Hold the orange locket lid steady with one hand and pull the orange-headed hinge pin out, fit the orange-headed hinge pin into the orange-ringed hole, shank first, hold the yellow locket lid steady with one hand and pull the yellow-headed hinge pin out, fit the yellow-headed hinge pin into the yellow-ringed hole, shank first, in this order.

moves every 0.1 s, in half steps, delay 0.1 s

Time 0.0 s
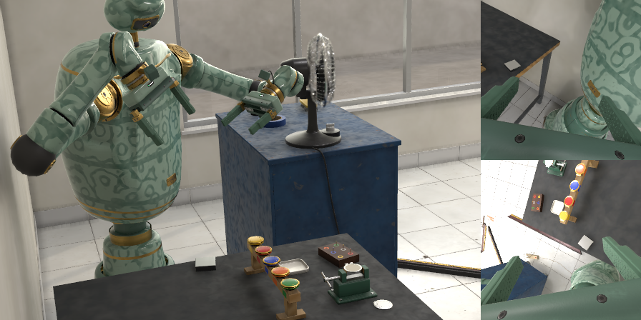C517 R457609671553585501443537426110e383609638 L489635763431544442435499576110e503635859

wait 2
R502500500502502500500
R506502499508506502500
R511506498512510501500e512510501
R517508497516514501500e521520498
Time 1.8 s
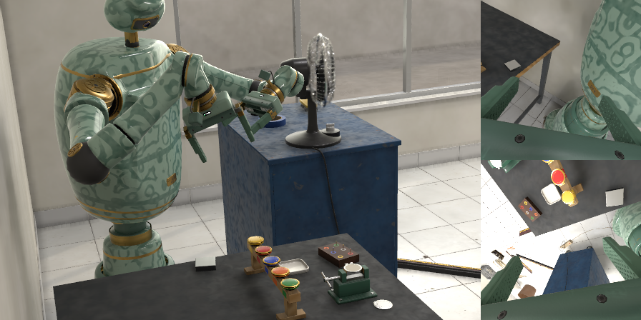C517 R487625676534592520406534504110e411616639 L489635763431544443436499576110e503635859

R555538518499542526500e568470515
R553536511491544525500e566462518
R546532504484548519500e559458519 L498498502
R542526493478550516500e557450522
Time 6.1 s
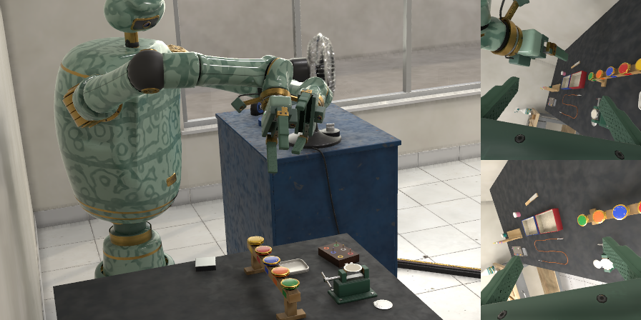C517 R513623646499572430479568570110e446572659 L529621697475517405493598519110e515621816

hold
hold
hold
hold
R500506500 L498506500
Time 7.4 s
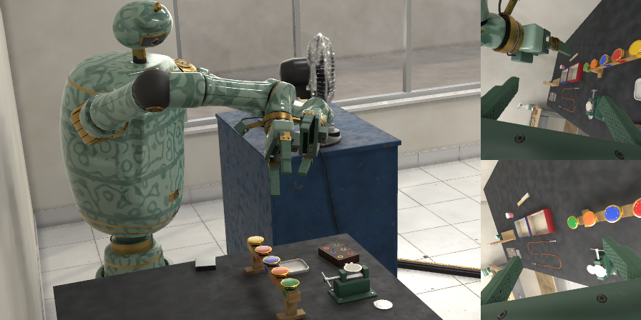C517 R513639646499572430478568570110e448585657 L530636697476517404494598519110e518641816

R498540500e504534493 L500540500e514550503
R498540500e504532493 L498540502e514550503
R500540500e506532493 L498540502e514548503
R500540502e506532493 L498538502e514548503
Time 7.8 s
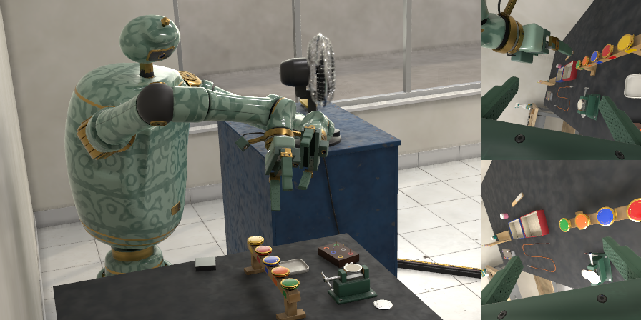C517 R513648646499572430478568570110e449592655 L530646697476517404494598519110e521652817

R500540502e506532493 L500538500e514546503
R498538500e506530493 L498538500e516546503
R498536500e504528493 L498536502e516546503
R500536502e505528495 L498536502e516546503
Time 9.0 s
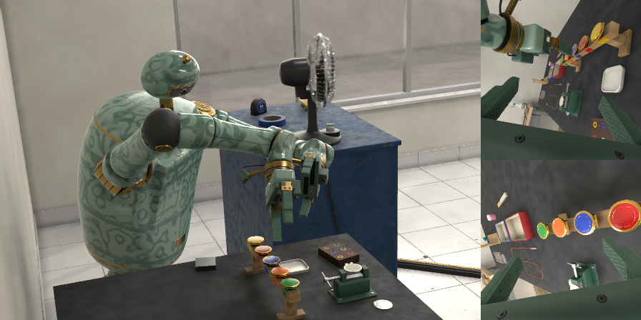C517 R512665646499572430479568570110e451603654 L529663697477516404495598518110e529672818

hold
R499506496500500500460 L500500502500500500460
R498528481498500500460e503538476 L500500502500500500460
R498546469498500500460e504560464 L500500500502500500460
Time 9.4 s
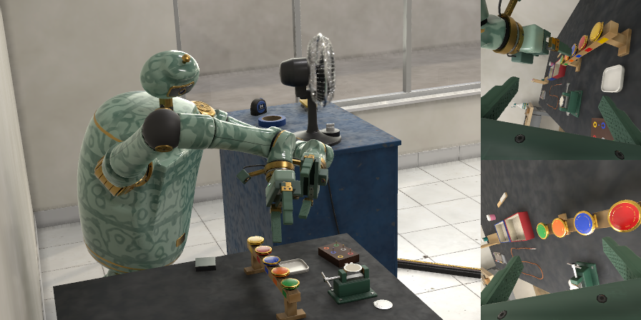C517 R513667645499572430479568570080e451607651 L529663697477516404495598518110e528673818

R499552465500500500460e499556467
R498540473500500500460
R497524485498500500460 L500498502498500500460
L502502498500500502460
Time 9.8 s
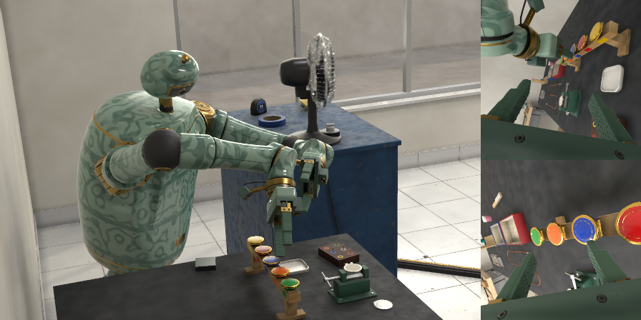C517 R513674641499572430479568570064e451614647 L529662698477517404495598518070e529672819

R501516486498500500460 L501504496502500502460
R500500500500500500478 L498496502500502500469
R499496504
L500500500
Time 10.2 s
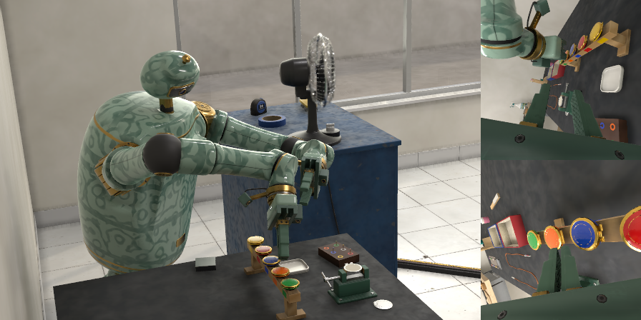C517 R513677638499572430479568570003e451615647 L530663697476517404494598519025e529672818

hold
hold
hold
hold
R501506496498500498500
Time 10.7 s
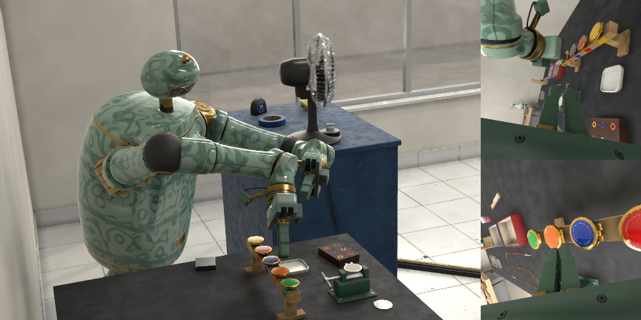C517 R513677639499571430479568570003e451615647 L530663697476517404494598519008e529673818

R501514494
R500520492500498500500
R500518492
R501510496 L498498502
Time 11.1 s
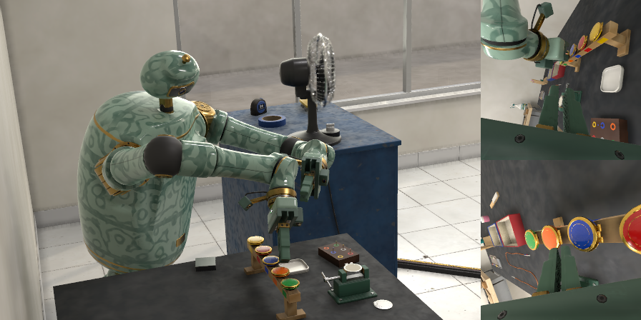C517 R513679638500571430479569570003e451617646 L530663697476517404494598519008e529673818

R500502500
hold
hold
R498502498
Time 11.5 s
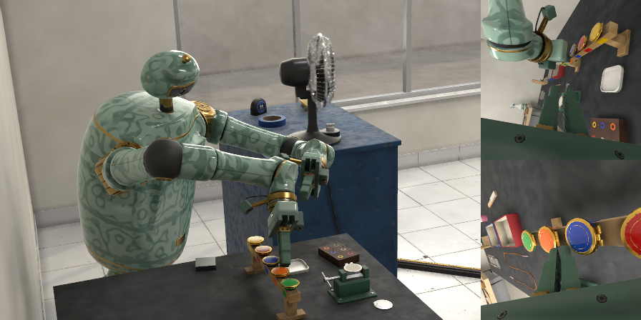C517 R513681637500571430478568570003e451618646 L530663697476517404494598519008e529673818

R499504496498500500500
R499504496
R498502498
hold
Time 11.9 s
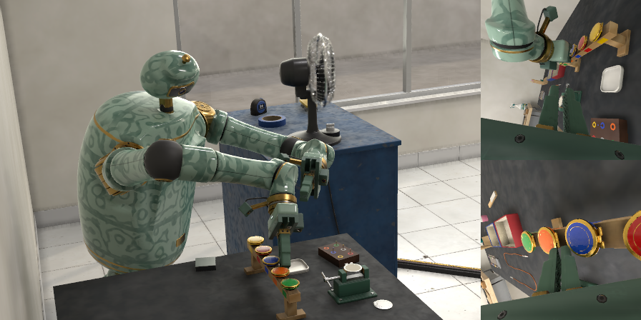C517 R513682636500571429478569569004e451618645 L530663697476517404494598519008e529673818

hold
R500500498500500500495
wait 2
R502500500
R504500501
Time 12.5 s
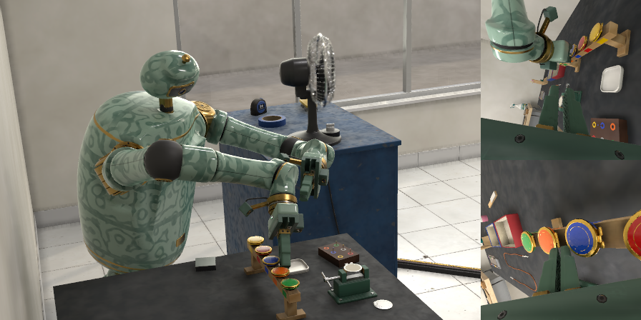C517 R513682636500571429478569569003e452618646 L529663697476517404494598519008e529673818

R508500502
R509500504
R513498505
R513498507 L500500500
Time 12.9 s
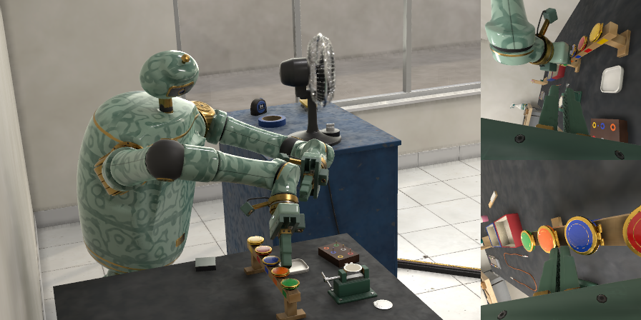C517 R515682637500571429478569569001e453619646 L530663697476517404494598519008e529673818

R509498504
hold
R502498502 L500498502
hold
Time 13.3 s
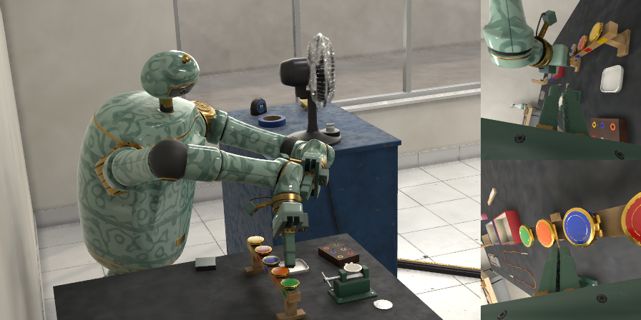C517 R516682637500571429478569569001e454619647 L530663697476517404494598519008e529673818

R500498502500500500510
hold
R498498500
R498500498
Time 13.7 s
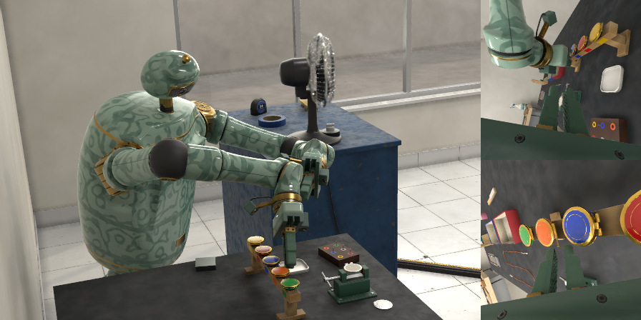C517 R516682637500571429478569569011e454619647 L530663697476517404494598519008e529673818

hold
hold
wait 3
R499474512
R499452522502498500509
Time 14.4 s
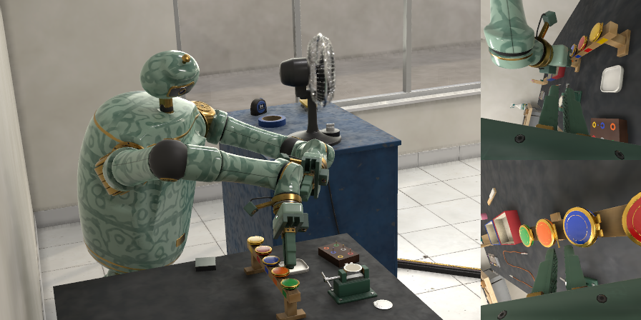C517 R516682637500571429478569569011e454619647 L530663697476517404494598519008e529673818

R497444526505490505500
R496454518508482512500
R497470505511478517500
R495486497512474521510
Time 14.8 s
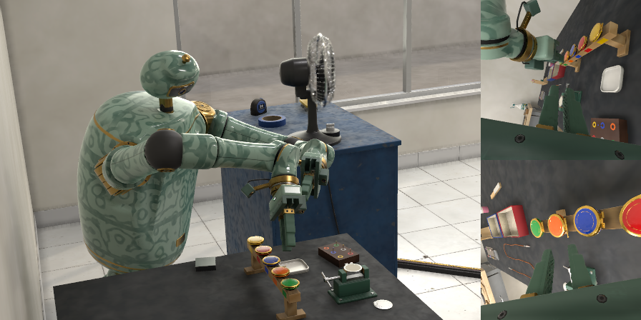C517 R516671642502574432468565569020e450613647 L530663697476517404494598519008e529673818

R495494493510472521500
R493496492510472519500
R493498492512472519500
R493498492512472521509
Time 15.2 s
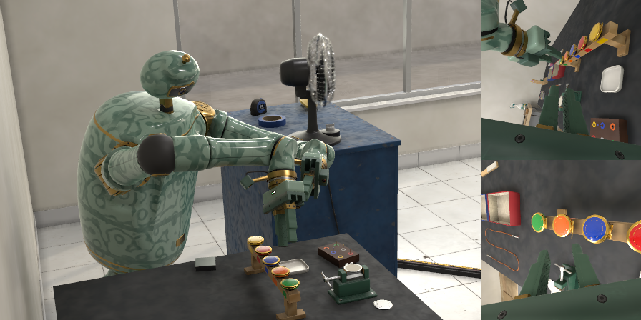C517 R515670640503579438447554566030e447615645 L530663697476517404494598519008e529673818

R496498491512472521500
R495498493512472519500
R493498492512472519500
R493496492512472519510
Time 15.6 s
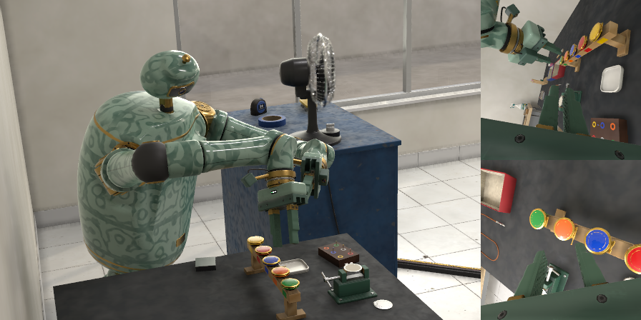C517 R514670638502585448425536555039e444619641 L530663697476517404494598519008e529673818

R493496492512472519500
R493498492510472519500
R493498492510472519500
R493498492512472519506
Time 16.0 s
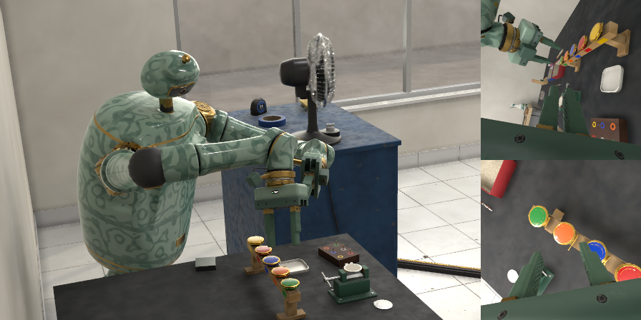C517 R513669636499589455410519540049e443621640 L530663697476517404494598519008e529673818

R492502490512472521500
R492510490510474519500
R492524488507480514500
R493536486505488507500
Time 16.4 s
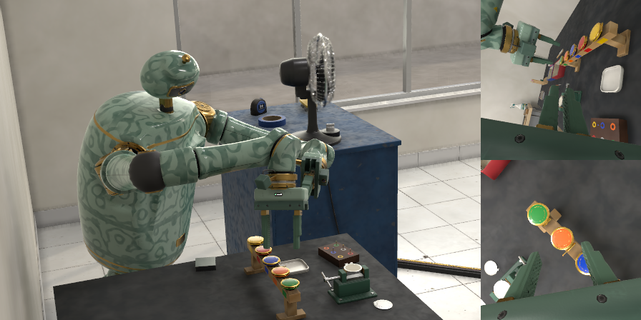C517 R511671634494592462403503522055e443624639 L530663697476517404494598519008e529673818

R496526491502496502500
hold
hold
hold
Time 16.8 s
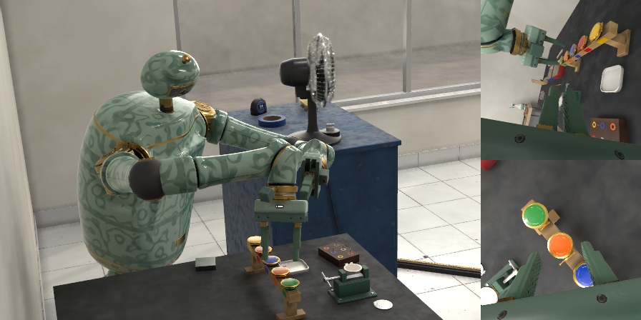C517 R511675633493593463402500519055e443626639 L530663697476517404494598519008e529673818

hold
L498498500
R500496502e500502500 Le506502501
Re500506498 Le510506500
Re501510496 L500498502e514510501
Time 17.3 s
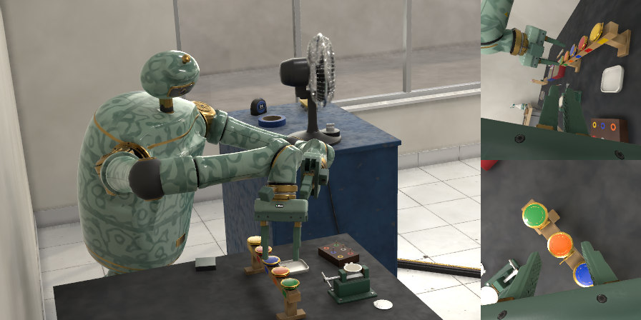C517 R511675633493593463402500519055e443627639 L529663697476517404494598518008e530673818

R498496500e501512496 Le516510499
Re501514496 Le518512500
R498496502e501516496 L498496500e521512498
Re503518495 Le523514497
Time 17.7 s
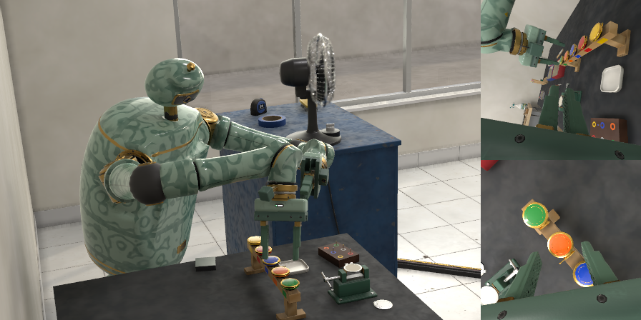C517 R511675633493593463402500519055e443629638 L530663697476517404494598519008e532675818

Re503520497 Le525516497
Re505520497 Le525518497
Re505518497 Le525516497
Re505518497 Le524516495
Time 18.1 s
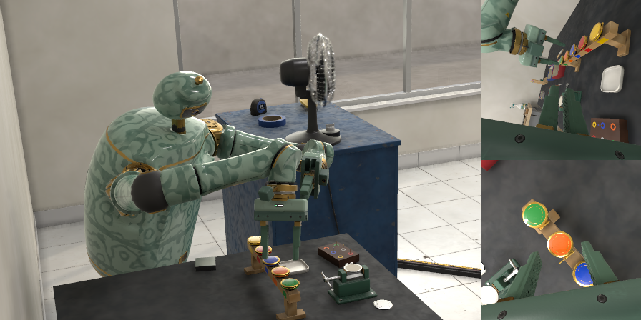C517 R511675633493593463402500519055e444634637 L530663697476517404494598519008e539679817

R500498502e504518499 L500498502e524518495
Re504518499 Le524518495
R500498502500498500500e504518499 Le522518492
Re504518501 Le522518492
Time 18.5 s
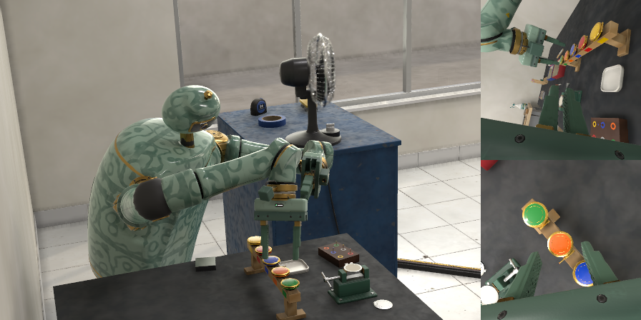C517 R511675633493593463402500519055e445639636 L530663697476517404494598518008e544683816

Re504516501 Le520516492
R500500500e506514501 L498500500e518514494
Re504510501 Le513510495
R498500502e504508501 Le509510496
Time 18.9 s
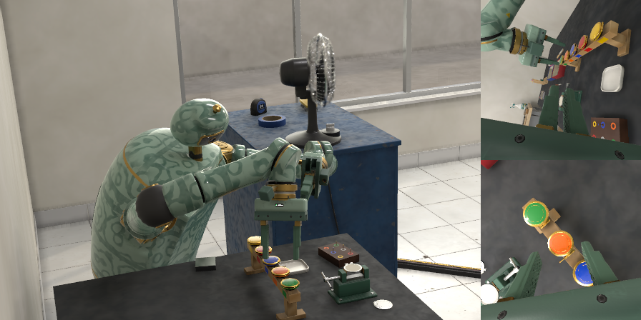C517 R511675633493593463402500518055e446641636 L530663697476516404494598518008e547685814

R498502500 L500500502
Re502504500 Le504506499
hold
R500500502
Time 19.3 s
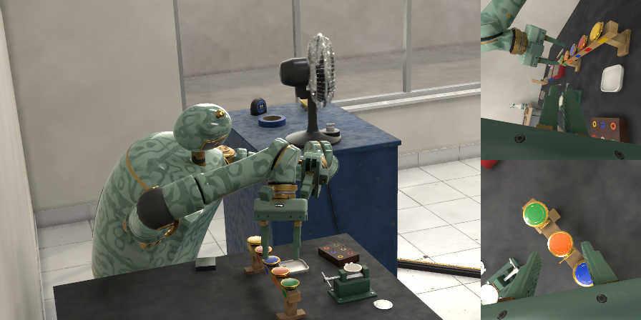C517 R511675633493593463402500519055e446643636 L530663697476517404494598518008e549687814

hold
hold
hold
Le501486506
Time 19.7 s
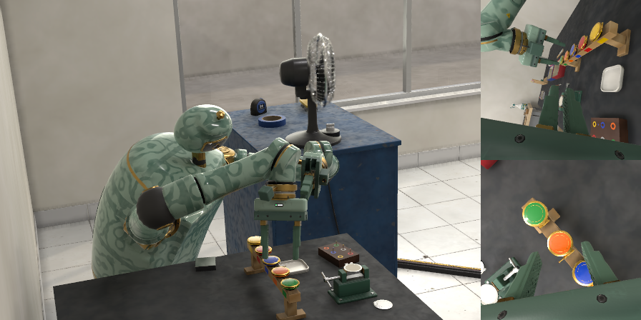C517 R511675633493593463402500519055e446642637 L530663697476516404494598518008e549687814

L498500500e503460517
Le503438525
Le499432524
L500500502e495434522
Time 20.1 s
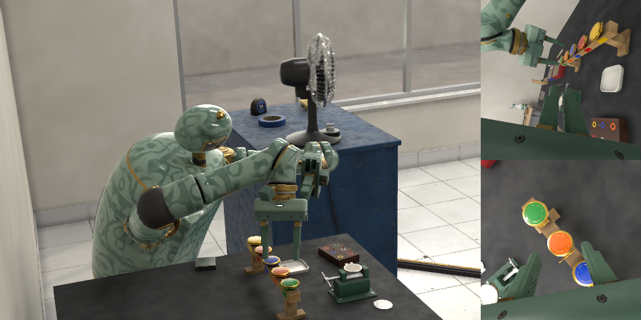C517 R511675633493593463402500519055e446642637 L530663697476516404494598518008e549679817

Le493438515
Le492444510
L500500502e492454510
L500500502e495474505
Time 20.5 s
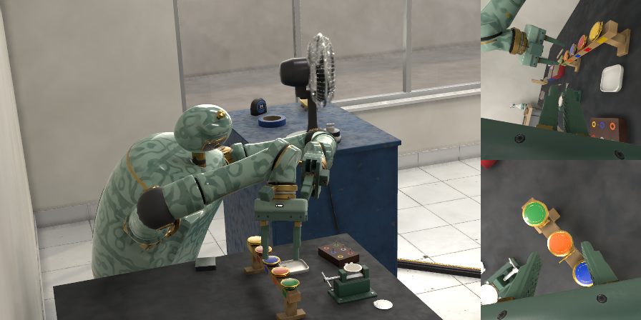C517 R511675633493593463402500519055e446642637 L530663697476516404494598518008e547664821

Le498492500
hold
hold
hold
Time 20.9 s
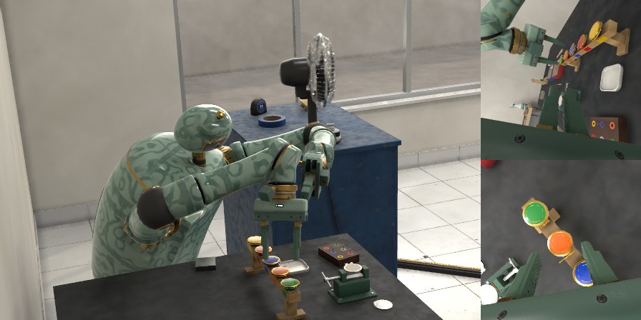C517 R511675633493593463402500519055e446642637 L530663697476516404494598518008e547663821

R498500500504500501500 L492504478
R498500498506500499500 L488510452
R499500496507500497500 L482518429500498498500
R498500498 L479522416
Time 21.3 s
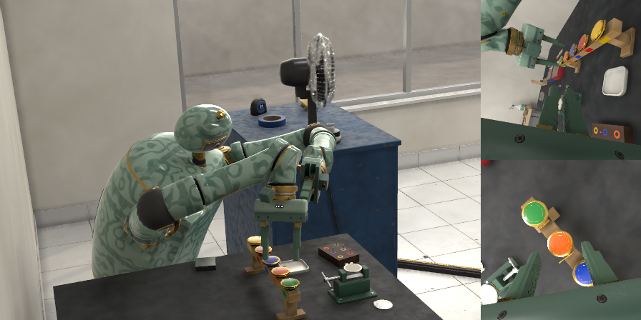C517 R511676632493594466402500519055e446643636 L528665690476516404494598518008e547662816

R497500497504500499500 L474522409
R498500498506500499500 L475522405
R498500498506500499500 L476522403
R498500500506500499500 L477522405
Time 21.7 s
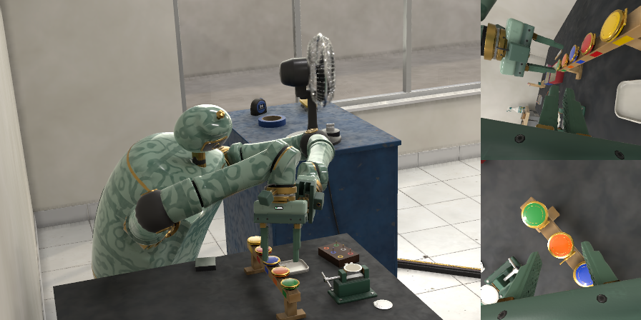C517 R511676632494595470402500519055e445644636 L523670670476517404495598518008e544661797

R496500499507500497500 L478522411
R497500497507500497500 L479520418
R498500498506500499500 L481518426
R498500500504500499500 L485518437
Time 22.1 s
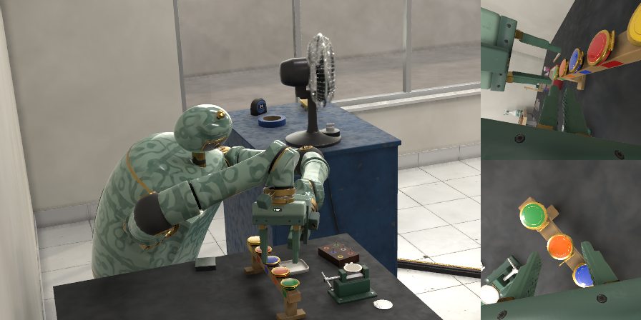C517 R510676631495597475402500519055e444645635 L518675649476517404495598519008e536670774

R498500500504500499500 L488516448
R498498500504500499500 L489514457
R498498500504500499500 L493508474
hold
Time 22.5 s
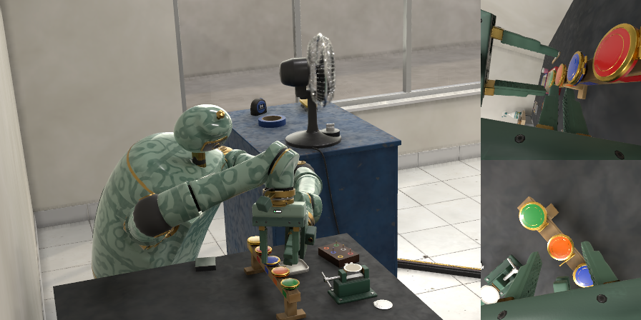C517 R510676631496597478402500519055e444646634 L516679640476517404494598519008e529676764

hold
hold
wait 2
L498496502
hold
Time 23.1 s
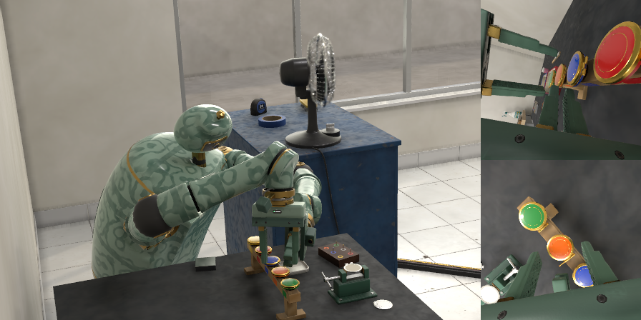C517 R510676631496598478402500519055e444646634 L516679640477517404494598518008e529676764

hold
hold
R500512498498498500500 L500500492
R499524496 L501502484
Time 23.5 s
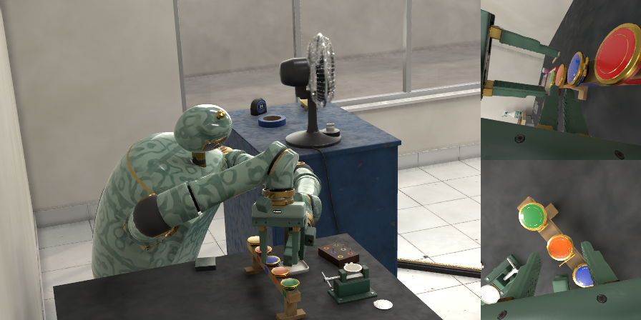C517 R510677631496597478402500518055e444646634 L516679639477517404495598518008e528676764

R497526493 L502504480498500500500
R499520496 L501504484
R498510500 L502502492
hold
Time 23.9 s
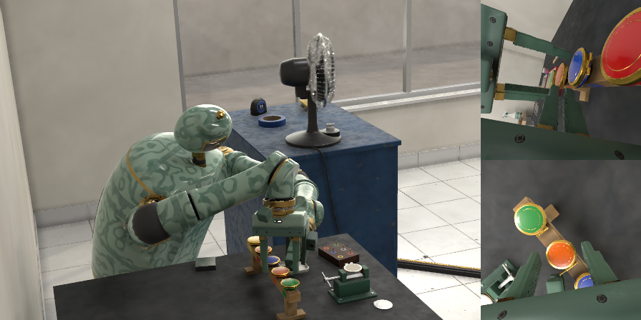C517 R510682629496597478402500518055e443650632 L516680636476516404495598518008e525679760

R498498502
R500498502500500500497
hold
R500498500500500500497
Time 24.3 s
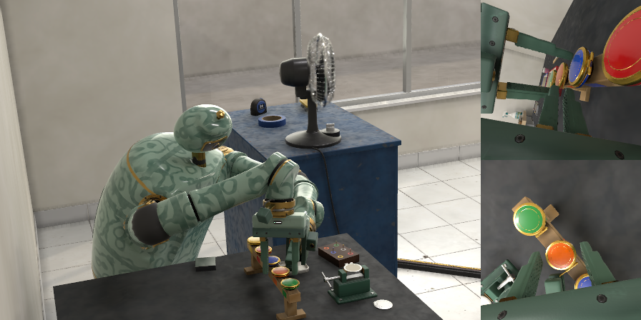C517 R510682630496597478402500518052e443650632 L517680636477516404495598518008e525679760

R498498500
R498498502498500500497
hold
R498498502500500500497
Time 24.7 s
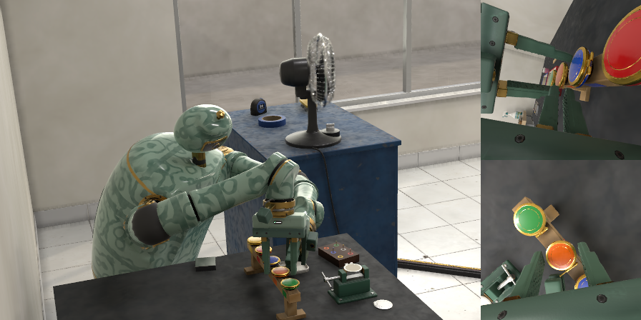C517 R510682629496597477402500518046e443650632 L517680636477516404495598518008e525679760

hold
R500498500500500500497
hold
R500498502500500500497
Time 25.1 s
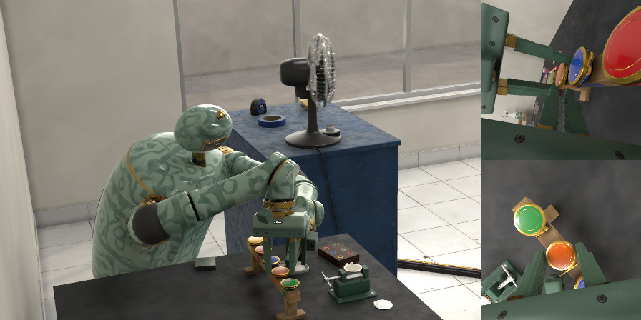C517 R510682629496597477402500518041e443649632 L517680636477516404495598518008e525679760

hold
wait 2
L498500498
L499502496
L499502496
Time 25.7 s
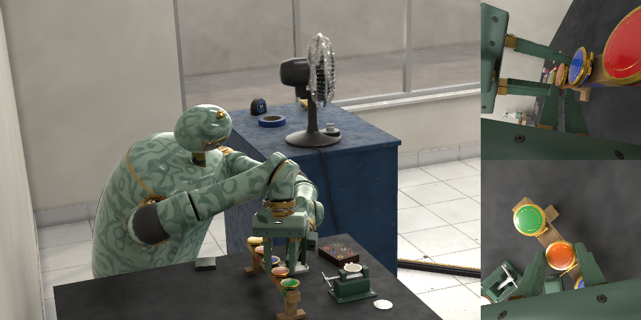C517 R510682629496597477402500518040e443649632 L516680635477516404495598518008e524680760

hold
hold
hold
L498498502500500500492
hold
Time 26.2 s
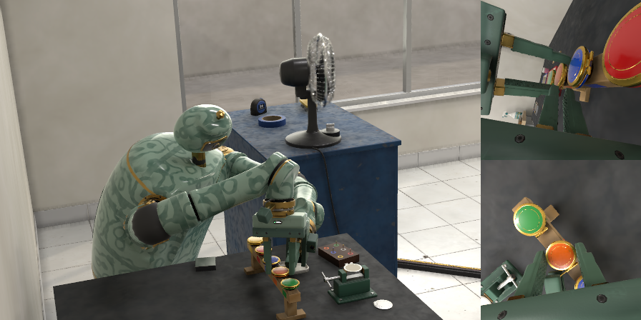C517 R510682629496597477402500518040e443649632 L516680635477516404495598518008e524680759

hold
hold
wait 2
L506500501
L512500502
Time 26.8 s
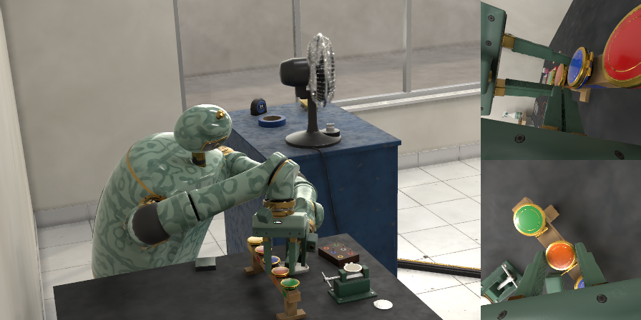C517 R510682629496597477402500518040e443649633 L516680635476516404494598518001e524680759

L516498503
L520498504
R498498502 L523498507
L521498507
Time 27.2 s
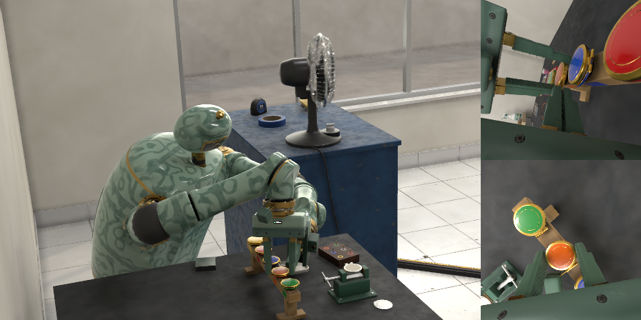C517 R510682629496597477402500518040e443649633 L518680635476516404494598518002e524681760

L505498503498500498500
R500498502
L500498502500500500500
hold
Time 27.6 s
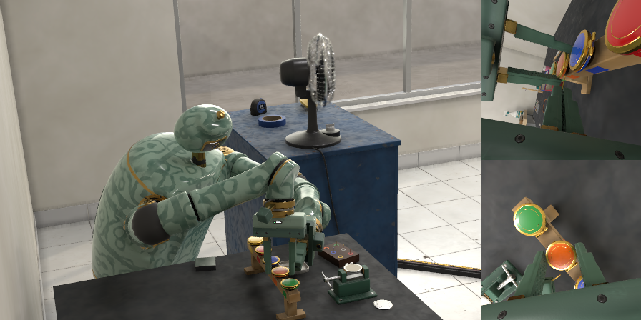C517 R510682629496597477402500518040e443649633 L520680636477516404495598517001e525681760

R500498502500500500516 L501496506500500498500
L513484525500502490500
L527474549503502478500
L528474559504504470500
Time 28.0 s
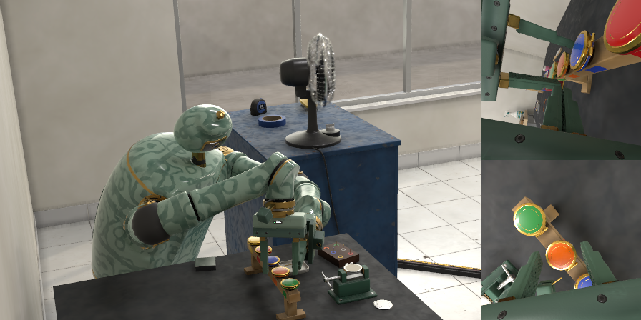C517 R510682629496597477402500518056e443649633 L521679638477517404498598518001e527680762

L523482556505506466500
L518492549507506465500
R498496502 L517496545506504464500
R500492502 L514498542506504464500
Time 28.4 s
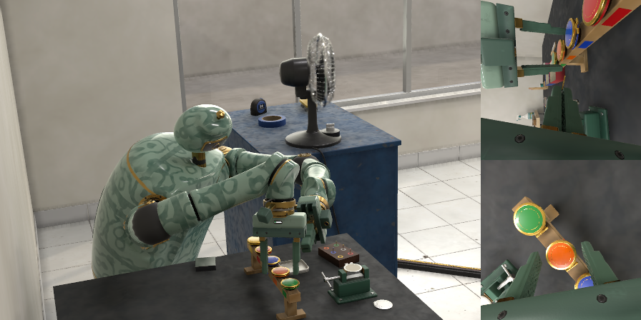C517 R510682629496597477402500518056e443649633 L527675649479525406522595521001e535671773

R500492502 L512502539506506464500
R500492502 L512504539506506464500
R500492502 L513504537506504464500
R499492504 L511502537506504464500
